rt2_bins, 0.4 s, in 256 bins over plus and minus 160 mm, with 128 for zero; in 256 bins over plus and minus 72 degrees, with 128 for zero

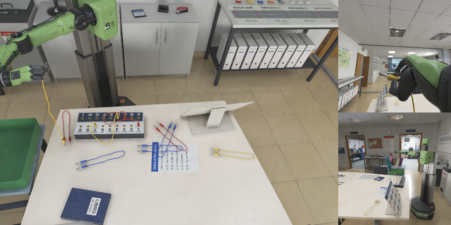R 368 -524 595, 14 86 -50, 67 29 69, 2, tips 19 34 106, 20 57 108, 7 46 62, -10 43 56. Base. Camera 1279 -783 1358, -39 50 -77, 72 68 8

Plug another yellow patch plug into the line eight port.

0 128 128 128 128 128 128 255 128 128 128 128 128 128 128 128 128 128 128 128 128 128 128
